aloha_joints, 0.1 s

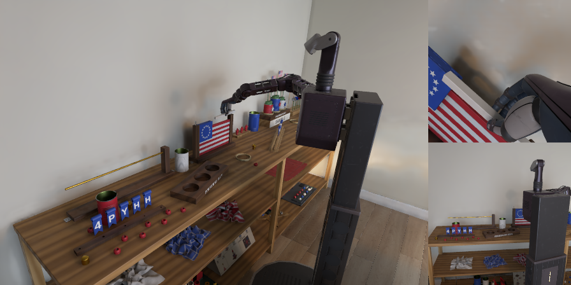R joints 102 63 -112 92 59 -44 56, 599 -342 255, 17 0 -99, 97 -17 16, 7, tips 13 30 104, 18 50 105, 3 49 105, -11 48 102, -23 46 92. Torso joints 769. Base. Camera 3 1152 701, 38 -85 -37, -91 -41 3
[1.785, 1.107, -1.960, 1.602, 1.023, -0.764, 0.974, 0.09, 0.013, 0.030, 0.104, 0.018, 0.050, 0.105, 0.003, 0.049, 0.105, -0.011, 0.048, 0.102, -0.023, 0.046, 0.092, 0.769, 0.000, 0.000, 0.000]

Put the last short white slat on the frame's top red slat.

[1.784, 1.058, -2.002, 1.496, 1.027, -0.676, 0.963, 0.00, 0.012, 0.044, 0.099, 0.017, 0.041, 0.102, 0.003, 0.047, 0.104, -0.010, 0.045, 0.101, -0.023, 0.046, 0.092, 0.769, 0.000, 0.000, 0.000]
